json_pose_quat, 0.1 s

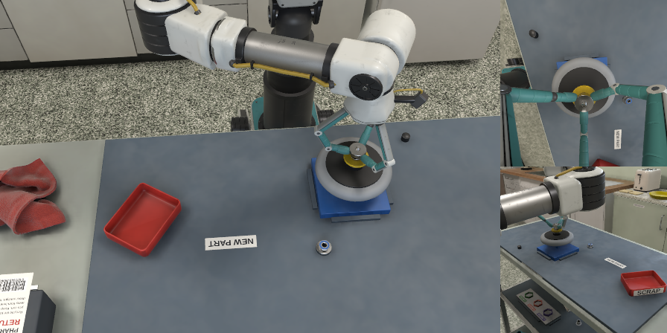R 568 37 110, 0 0 -100, 80 -60 0, 26, tips 0 -19 166, 17 9 167, -16 10 167. Camera 1155 -205 928, -58 4 -81, 9 100 -2
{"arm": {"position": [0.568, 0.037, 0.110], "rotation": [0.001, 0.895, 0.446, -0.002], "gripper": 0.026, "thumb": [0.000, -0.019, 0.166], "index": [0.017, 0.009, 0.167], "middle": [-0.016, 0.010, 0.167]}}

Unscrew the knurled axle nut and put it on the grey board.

{"arm": {"position": [0.568, 0.036, 0.112], "rotation": [0.000, 0.717, 0.697, 0.001], "gripper": 0.011, "thumb": [0.000, -0.010, 0.163], "index": [0.007, 0.003, 0.161], "middle": [-0.006, 0.005, 0.161]}}
